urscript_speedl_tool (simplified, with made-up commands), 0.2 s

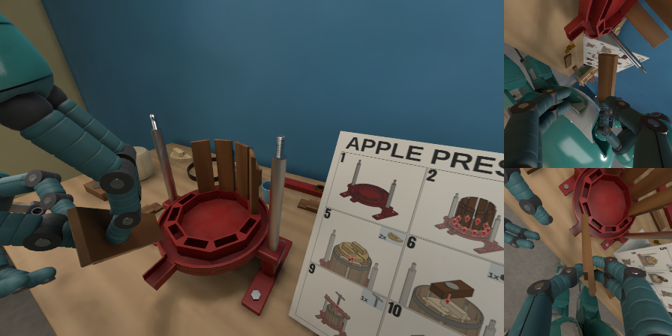R -121 106 103, 18 96 22, 88 -25 40, 7, tips 0 -12 145, 12 12 146, -12 12 147. L -217 159 130, 94 22 -26, 34 -71 62, 50, tips 0 34 145, 12 -34 147, -12 -34 147. Base. Head 0 28. Camera 345, 0 47 88, 100 0 0

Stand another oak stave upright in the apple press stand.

right: speedl(in_tool([0.055, 0.094, 0.022, -0.26, 0.20, -1.58]), a=5)
right: rq_move(255)
right: set_thumb([0.000, 0.000, 0.000])
right: set_index([0.000, 0.000, 0.000])
right: set_middle([0.000, 0.000, 0.000])
left: speedl(in_tool([0.009, -0.058, -0.064, 1.26, 1.20, -0.02]), a=5)
left: rq_move(148)
left: set_thumb([0.000, 0.004, 0.005])
left: set_index([0.000, 0.000, 0.000])
left: set_middle([0.000, 0.000, 0.000])
set_base([0.000, 0.000, 0.00])
set_head([0.00, 0.00])
